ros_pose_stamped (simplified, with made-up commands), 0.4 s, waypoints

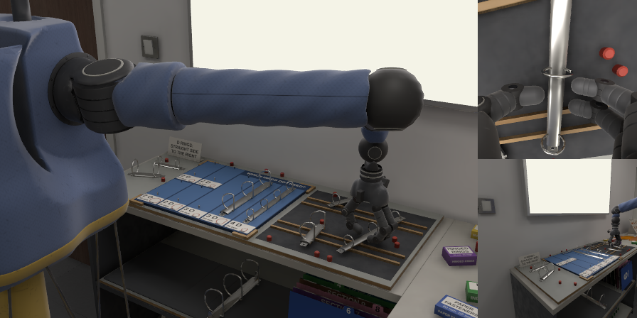R 635 -609 806, 0 0 -100, -26 -97 0, 31, tips 0 -28 158, 15 26 160, -15 26 160. Base. Camera -735 -1113 1599, 77 52 -36, 56 -83 -1
pose: {position: {x: 0.6350, y: -0.6087, z: 0.8058}, orientation: {x: 0.991, y: -0.132, z: -0.001, w: 0.000}}
gripper: {position: 0.0309}
thumb: {thumb_x: 0.0000, thumb_y: -0.0275, thumb_z: 0.1583}
index: {index_x: 0.0152, index_y: 0.0261, index_z: 0.1599}
middle: {middle_x: -0.0152, middle_y: 0.0257, middle_z: 0.1602}
base: {forward: 0.0000, left: 0.0000, turn_left: 0.000}

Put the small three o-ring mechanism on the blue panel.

pose: {position: {x: 0.6354, y: -0.6084, z: 0.8003}, orientation: {x: 0.991, y: -0.131, z: 0.001, w: 0.000}}
gripper: {position: 0.0310}
thumb: {thumb_x: 0.0000, thumb_y: -0.0280, thumb_z: 0.1584}
index: {index_x: 0.0152, index_y: 0.0262, index_z: 0.1598}
middle: {middle_x: -0.0152, middle_y: 0.0256, middle_z: 0.1603}
